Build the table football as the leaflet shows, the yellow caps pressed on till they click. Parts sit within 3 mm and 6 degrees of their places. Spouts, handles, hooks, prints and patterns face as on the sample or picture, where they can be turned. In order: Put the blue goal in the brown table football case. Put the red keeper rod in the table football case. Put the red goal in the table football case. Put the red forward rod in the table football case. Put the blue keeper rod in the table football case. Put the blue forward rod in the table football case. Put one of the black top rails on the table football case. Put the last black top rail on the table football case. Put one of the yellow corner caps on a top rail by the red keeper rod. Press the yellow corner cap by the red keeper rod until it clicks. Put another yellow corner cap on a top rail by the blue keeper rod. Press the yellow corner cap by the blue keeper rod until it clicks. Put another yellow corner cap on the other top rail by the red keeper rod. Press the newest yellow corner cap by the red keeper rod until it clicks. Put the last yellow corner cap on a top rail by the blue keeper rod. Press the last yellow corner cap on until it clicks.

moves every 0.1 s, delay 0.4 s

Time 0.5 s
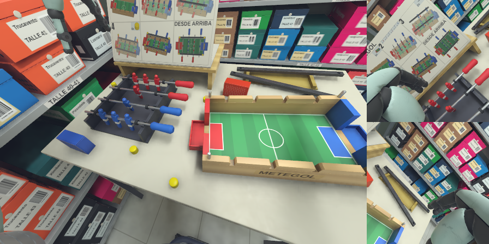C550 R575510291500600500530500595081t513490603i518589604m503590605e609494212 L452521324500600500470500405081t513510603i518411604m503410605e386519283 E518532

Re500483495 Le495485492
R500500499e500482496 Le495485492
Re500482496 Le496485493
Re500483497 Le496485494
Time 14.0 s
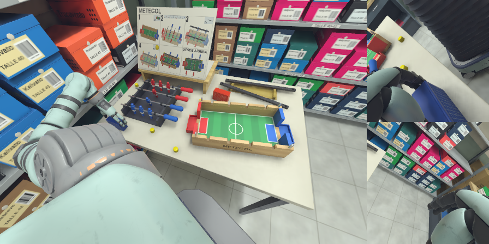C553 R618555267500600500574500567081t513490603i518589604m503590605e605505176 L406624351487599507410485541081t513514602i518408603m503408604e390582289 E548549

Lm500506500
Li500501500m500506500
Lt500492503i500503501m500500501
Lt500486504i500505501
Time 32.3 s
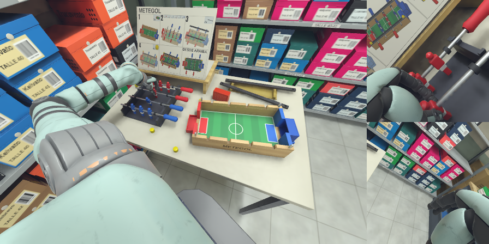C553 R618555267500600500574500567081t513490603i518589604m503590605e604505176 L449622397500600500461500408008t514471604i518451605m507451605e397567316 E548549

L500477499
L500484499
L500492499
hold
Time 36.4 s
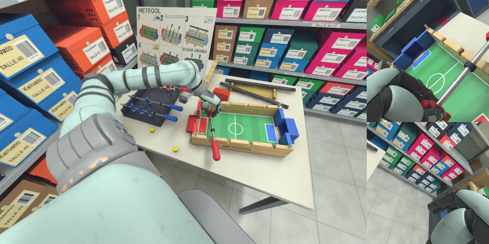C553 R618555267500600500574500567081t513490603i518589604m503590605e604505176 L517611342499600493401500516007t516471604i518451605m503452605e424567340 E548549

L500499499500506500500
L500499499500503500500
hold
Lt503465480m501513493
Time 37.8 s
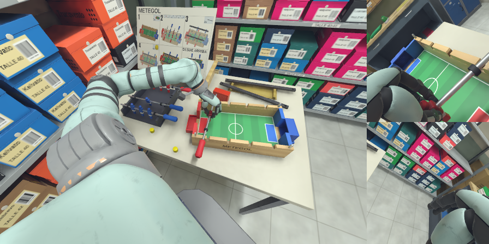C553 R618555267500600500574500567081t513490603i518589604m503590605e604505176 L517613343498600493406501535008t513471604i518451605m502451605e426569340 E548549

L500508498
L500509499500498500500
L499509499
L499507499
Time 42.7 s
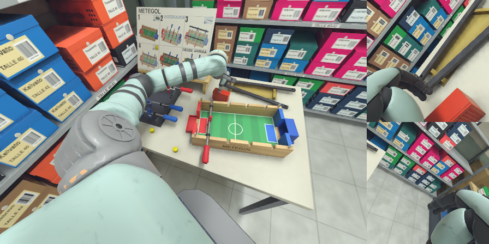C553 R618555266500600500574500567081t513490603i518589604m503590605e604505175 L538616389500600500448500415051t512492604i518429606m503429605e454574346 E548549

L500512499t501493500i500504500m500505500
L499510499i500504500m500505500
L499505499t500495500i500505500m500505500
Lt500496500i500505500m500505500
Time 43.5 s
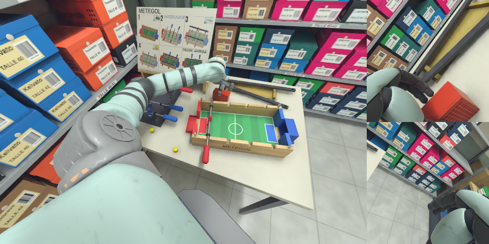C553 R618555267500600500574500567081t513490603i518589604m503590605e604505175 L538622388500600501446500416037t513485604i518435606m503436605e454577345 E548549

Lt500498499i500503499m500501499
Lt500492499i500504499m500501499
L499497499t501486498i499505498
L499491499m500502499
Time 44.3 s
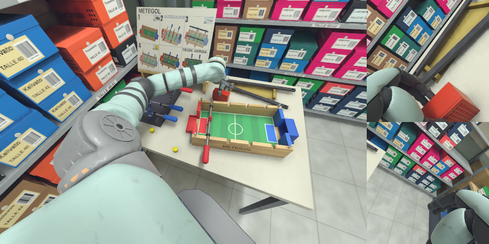C553 R618555267500600500574500567081t513490603i518589604m503590605e604505175 L538621388500600501446500416029t513482604i518441606m503440605e454577345 E548549

L485453486500511499500
L480464482500515499500
L477476479499518498500
L475485479499519498500
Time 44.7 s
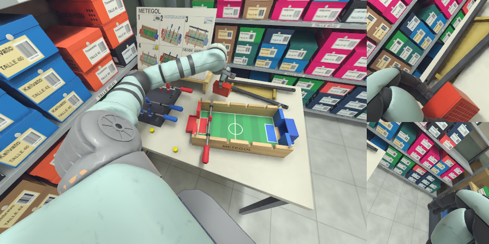C553 R618555266500600500574500567081t513490603i518589604m503590605e604505175 L536604387501600501442501418029t513482605i518441605m503441605e450569348 E548549

L475490479499519498500e467490490
L475491478498518498500
L475491478498518498500
L476492478499519498500
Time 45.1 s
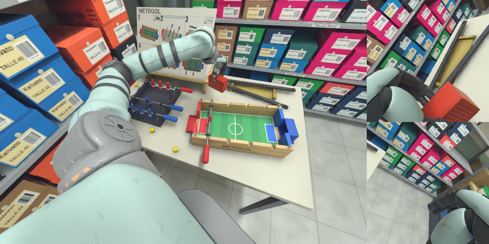C553 R618555267500600500574500567081t513490603i518589604m503590605e604505176 L527593378504600501423503436029t513482605i518442605m503441605e435560346 E548549

L476492478499519498500
L476491478498519498500e477493486
L475491478498519498500e480502486
L475492479498518498500e481506486
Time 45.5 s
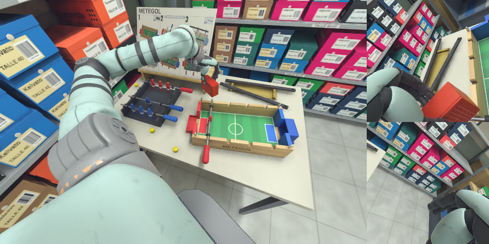C553 R618555267500600500574500567081t513490603i518589604m503590605e604505176 L516589369507600498409505460029t513482605i518442605m503441605e421554341 E548549

L475493479498518499500e484512487
L476500478498519499500e487519488
L476508479498518499500
L480524482498515499500
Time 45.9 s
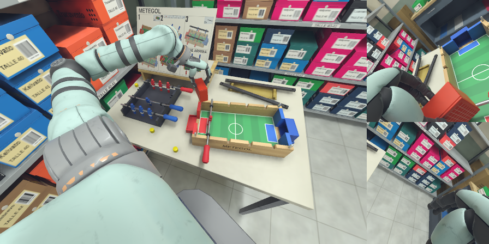C553 R618555267500600500574500567081t513490603i518589604m503590605e604505176 L506586360509599494401508487029t513482605i518442605m503441605e411552334 E548549

L485537487498512500500
L491543492498507500500
L496540496499503500500
L499530498
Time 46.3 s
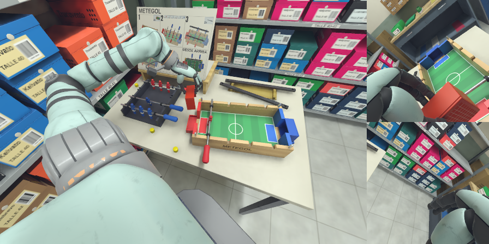C553 R618555267500600500574500567081t513490603i518589604m503590605e604506176 L497589352508599490401509510029t513482605i518442605m503441605e407559330 E548549

L499518498
L499507499
hold
hold
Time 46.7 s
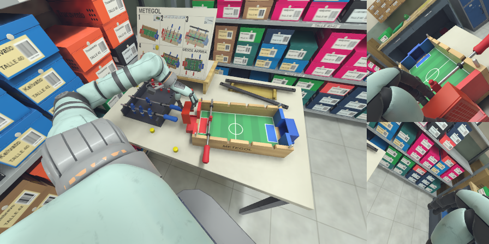C553 R618555267500600500574500567081t513490603i518589604m503590605e604505176 L494608349508599487402510519029t513482605i518442605m503441605e406573324 E548549

hold
L506501497501500500500
L510504496
L509505497501500500500
L506506498
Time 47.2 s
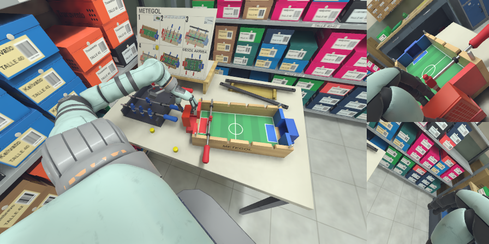C553 R618555267500600500574500567081t513490603i518589604m503590605e604505176 L493611349508599487402510519029t513482605i518442605m503441605e406574324 E548549

L503505499
L501503501501500500500
L501503500503500501500
L501502498505500501500
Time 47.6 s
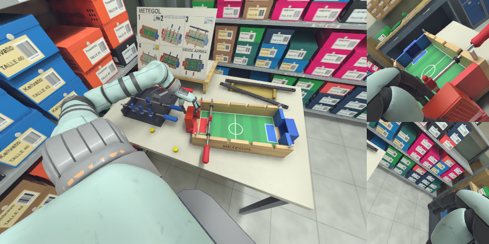C553 R618555267500600500574500567081t513490603i518589604m503590605e604505176 L497613348507599488402510520029t513482605i518442605m503441605e408576325 E548549

L501502495507500502500
L501503494507500503500
L501504494506500503500
L502503495505500503500
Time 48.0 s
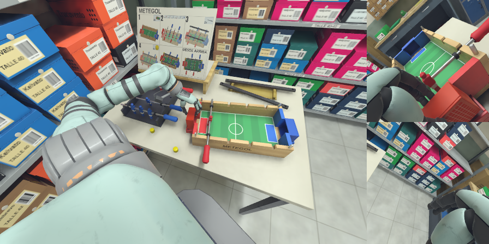C553 R618555267500600500574500567081t513490603i518589604m503590605e604505176 L498615349507599490402508520029t513482605i518442605m503441605e409577325 E548549

L501501497
hold
hold
Lt500491498i500506499m500503499
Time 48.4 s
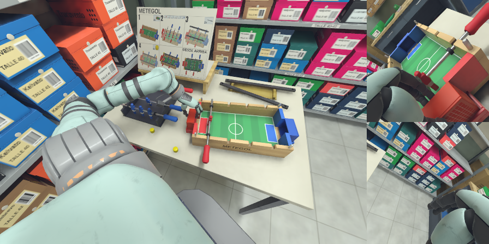C553 R618555267500600500574500567081t513490603i518589604m503590605e604505176 L498617347503600500402503520029t513482605i518442605m503441605e408577325 E548549

Lt500497500i500502500m500501500
Lt500501500i500499500m500499500
Lt500501500i500499500m500499500
Lt500502500i500498500m500498500
Lt500502500i500498500m500497500
Lt500503500i500497500m500497500
Lt500501500i500497500m500497500
Lt500499500
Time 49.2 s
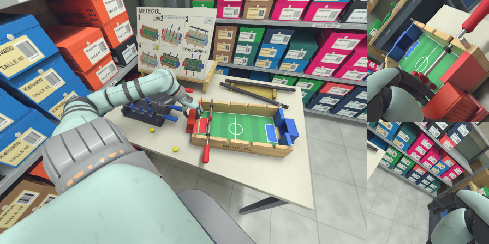C553 R618555267500600500574500567081t513490603i518589604m503590605e604505176 L498618347501600502402501520033t513485605i518440606m503439606e409577325 E548549

hold
Lt500501500i500498500m500498500
Lt500504500i500495500m500495500
L500496499
L500490499
L499483499t500495500i500504500m500504500
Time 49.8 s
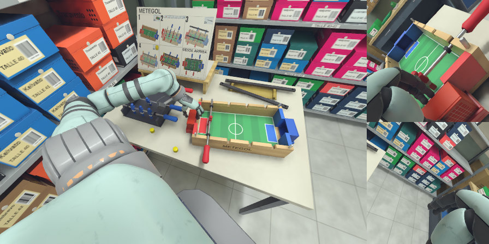C553 R618555267500600500574500567081t513490603i518589604m503590605e604505176 L498618347501600502402501520038t513486605i518436606m503436606e409577325 E548549

L498476502500498501500m500506500e498487505
L496472506500495500500i500505500
L492480514500490500500t500495499i500504499m500502499
L488491521500485500500t500499500i500502500m500501500
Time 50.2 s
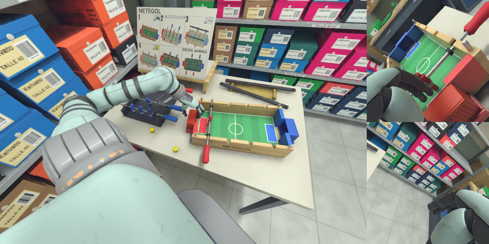C553 R618555267500600500574500567081t513490603i518589604m503590605e604505176 L498615347501600502402501520045t513489605i518432606m503431606e408576326 E548549

L487496525500483500500
L486497527500482500500
L485498527500482500500
L485498527500482500500
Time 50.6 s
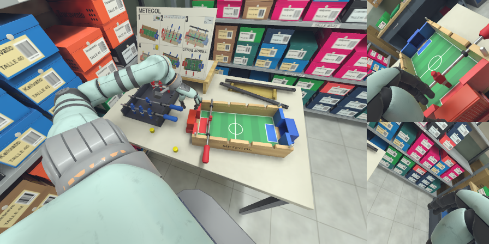C553 R618555267500600500574500567081t513490603i518589604m503590605e604505176 L495606353500600502400500506032t513482604i518438605m503437605e406569326 E548549

L486498526500482500500
L486498526500482501500e500500500
L486497526501481501500e500500500
L486497526501481500500e500496501
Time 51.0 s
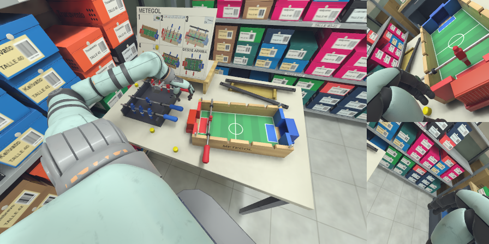C553 R618555267500600500574500567081t513490603i518589604m503590605e604505176 L489606366500600501402500478033t513483605i518438606m503437606e404567324 E548549

L485498526500482500500e501494503
L486498527500482500500e502495504
L486498527501482500500e504497505
L486497526501482500500e504497505
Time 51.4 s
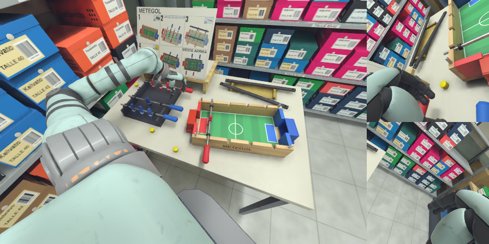C553 R618555267500600500574500567081t513490603i518589604m503590605e604505176 L483606378500600501413500451033t513483605i518438606m503437606e403566324 E548549

L486497526501482500500
L486497526500482500500
L486497526500482500500
L486499525501482501500
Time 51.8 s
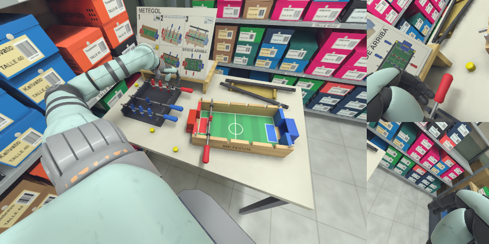C553 R618555267500600500574500567081t513490603i518589604m503590605e604505176 L477605389500600500427500431033t513483605i518438606m503437606e404565325 E548549

L489505521501485501500
L492512515501489500500
L495514508501494500500
L498512502
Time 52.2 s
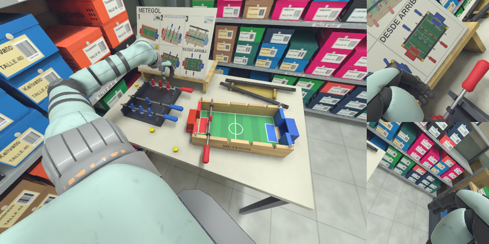C553 R618555267500600500574500567081t513490603i518589604m503590605e604505176 L470605402500600500449500414033t513483605i518438606m503437606e407562328 E548549

L499507499500499500500
hold
hold
hold
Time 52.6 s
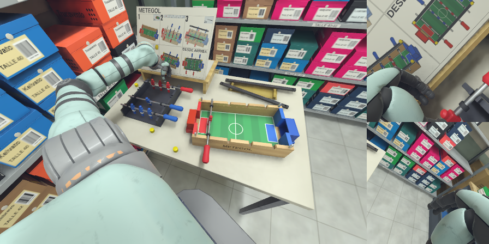C553 R618555267500600500574500567081t513490603i518589604m503590605e604505175 L467611408500600500462500407033t513483605i518438606m503437606e410565330 E548549

hold
L500503499501501500500
L500510499t500497500i500505500m500504500
L500515498t500494500i500507500m500506500
L500516498500501499500i500507500m500506500
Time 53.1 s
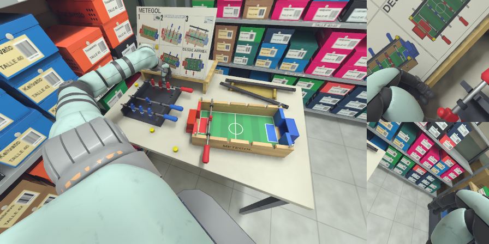C553 R618555267500600500574500567081t513490603i518589604m503590605e604505176 L467612408500600500463500407033t513483605i518438606m503437606e410566330 E548549

L500514499t500494500i500508500m500506500
L500509499t500495500i500507500m500506500
L500503498t500495499i500508499m500506499
Lt500495499i500508499m500506499
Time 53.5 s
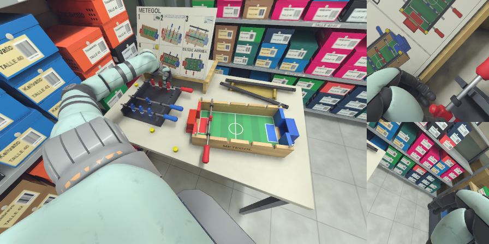C553 R618555267500600500574500567081t513490603i518589604m503590605e604505176 L467619408500600500461500408023t513479605i518444606m503443606e411570330 E548549

Lt499500500i500502500m500506500
Li499501499
Lt500492498i499508497m501501499
Lt502476491i498517493m501505496
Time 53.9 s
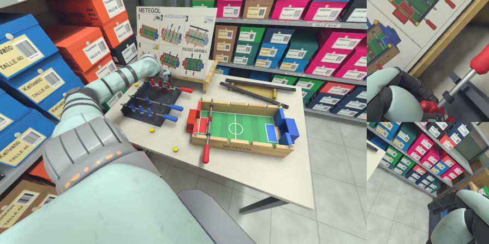C553 R618555267500600500574500567081t513490603i518589604m503590605e604505176 L467622408500600500461500408013t513475605i518451606m503449605e411572329 E548549

Lt505465482i498525488m501510494
Lt505462479i499526485m500511494
Li501527485m500512494
hold
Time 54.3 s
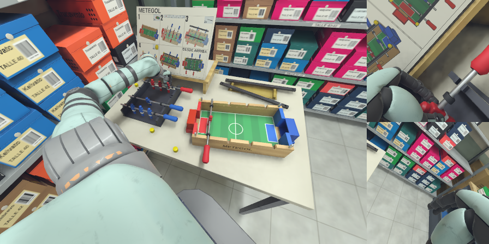C553 R618555267500600500574500567081t513490603i518589604m503590605e604505176 L467622408500600500461500408010t513474605i517453606m504452605e411572329 E548549

Li498527485
hold
hold
hold
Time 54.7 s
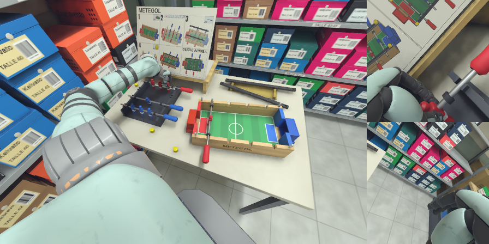C553 R618555267500600500574500567081t513490603i518589604m503590605e604505176 L467622408500600500461500408008t512473604i517453606m502452605e411572329 E548549

L500497499
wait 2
L500490498
L500481498
L500469498
L502458496500501501500e497480503
L509457489500504501500e497478503
L517463482500508500500e497480502
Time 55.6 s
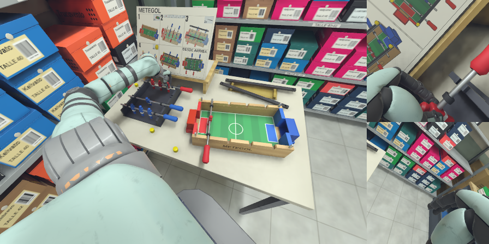C553 R618555266500600500574500567081t513490603i518589604m503590605e604505175 L467620408500600500461500408008t512473604i518453606m501452605e410569329 E548549

L526475473500512500500e498487501
L534486466500515500500e500494501
L537491462500517501500e503497503
L537492461500517501500
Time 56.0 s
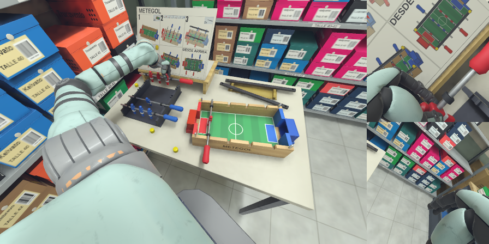C553 R618555267500600500574500567081t513490603i518589604m503590605e604505175 L469606406500600500459500409008t512473604i518453606m501452605e409562330 E548549

L537493461500517500500
L538493461500518499500
L538493462500518500500
L538493461500517500500e517504512
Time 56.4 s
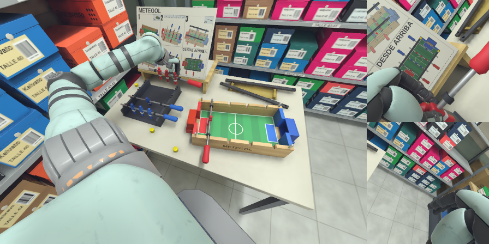C553 R618555267500600500574500567081t513490603i518589604m503590605e604505176 L485598390499600501438500422008t512473604i518453606m501452605e409558331 E548549

L537493461500517500500e518510512
L538493461500518499500
L538493461500518499500
L538493461500518500500
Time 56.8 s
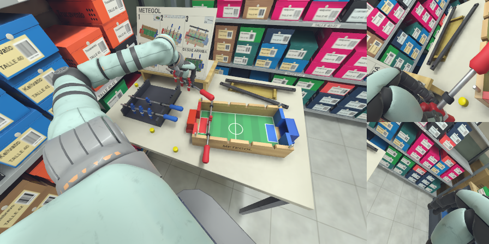C553 R618555267500600500574500567081t513490603i518589604m503590605e604505176 L502596374499600502420500441008t512473604i518453606m501452605e415557336 E548549

L538493461500518500500
L538493461500517499500e540518513
L538493461500517499500
L538493461501518500500
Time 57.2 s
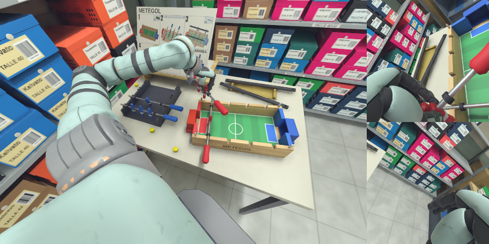C553 R618555267500600500574500567081t513490603i518589604m503590605e604505176 L518594357499600502407500464008t512473604i518453606m501452605e426562342 E548549

L538494461501518500500
L536498462500517499500
L532511467500515499500e539522496
L526524473500512499500
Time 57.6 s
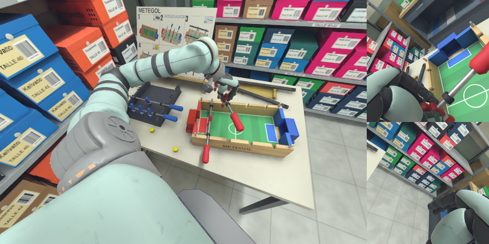C553 R618555266500600500574500567081t513490603i518589604m503590605e604505176 L533592343500600503401500486008t512473604i518453606m501452605e439566346 E548549

L516532482500508499500
L507535490500504499500
L502527495
L500517499
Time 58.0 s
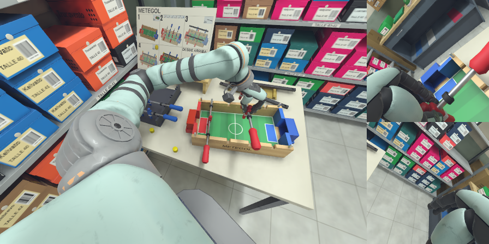C553 R618555267500600500574500567081t513490603i518589604m503590605e604505176 L550596326500600504401500514008t512473604i518453606m501452605e461576346 E548549

L499508499
L499501499
hold
hold
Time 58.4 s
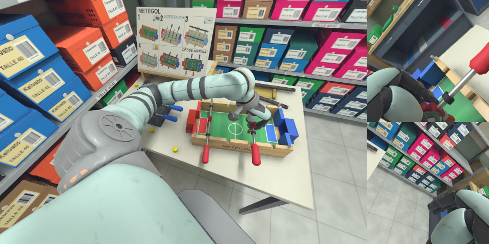C553 R618555266500600500574500567081t513490603i518589604m503590605e604505176 L553608322501600503402500519008t512473604i518453606m501452605e462583343 E548549

hold
hold
L499498500
hold
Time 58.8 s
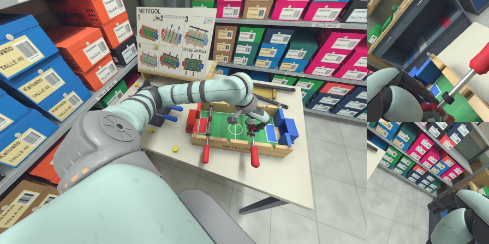C553 R618555267500600500574500567081t513490603i518589604m503590605e604505176 L554611322501600503402501519008t512473604i518453606m501452605e461585342 E548549

hold
L498503499501500500500
L497508499t504463479m503513493
L498510499501500501500
L498509499
L499508499501500500500
